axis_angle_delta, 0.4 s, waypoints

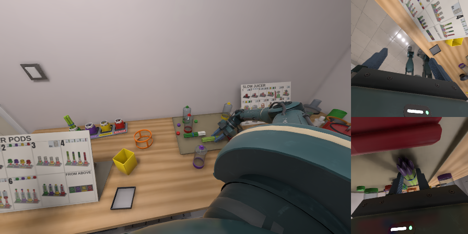R 330 -596 21, 32 55 -77, -86 51 1, 34. L 472 236 385, 0 0 -100, 0 -100 0, 110. Base. Head -41 36. Camera 95 -57 571, 61 -53 -58, -66 -75 0

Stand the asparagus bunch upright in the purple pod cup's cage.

right position: 0.0 0.0 0.0; gripper: 2.7
left position: 0.0 0.0 0.0
base: 0.0 0.0 0.0
head: -0.1 0.0
